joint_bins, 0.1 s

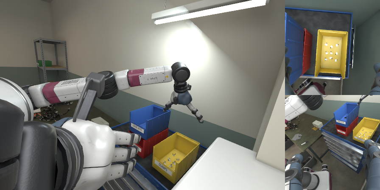R joints 144 44 41 105 6 -51 17, 464 -77 393, -4 87 -49, 99 -3 -13, 126, tips 0 -75 145, 23 74 147, 0 74 147, -23 74 147. L joints 105 6 72 10 92 87 -42, 755 316 301, 26 27 -93, 71 -71 0, 126, tips 0 93 133, 23 -92 135, 0 -92 135, -23 -92 135. Torso joints 336. Camera 544 -293 553, 1 97 -26, 100 1 7

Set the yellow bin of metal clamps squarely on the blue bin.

128 129 128 128 128 127 128 255 128 128 128 128 128 128 128 128 128 128 128 128 123 125 128 124 128 124 128 255 128 128 128 128 128 128 128 128 128 128 128 128 128
